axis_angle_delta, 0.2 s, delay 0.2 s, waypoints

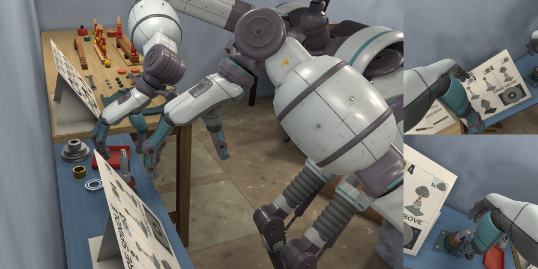R 695 -10 191, 0 -2 -100, 99 -14 1, 64, tips 21 16 153, 34 100 154, 9 100 154. L 628 298 333, 0 0 -100, -100 0 0, 119, tips 22 14 152, 30 -130 154, 6 -130 154. Base. Camera 841 833 703, -36 -80 -48, -92 39 4

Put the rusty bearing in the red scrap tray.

right position: 0.1 -0.3 -9.2; rotation: 0.07 0.04 1.00 6.0; gripper: 6.5; thumb: 0.0 0.0 0.0; index: 0.0 0.0 0.0; middle: 0.0 0.0 0.0
left position: 0.1 0.0 0.0; rotation: -0.95 0.14 0.27 0.3
base: 0.0 0.0 0.0
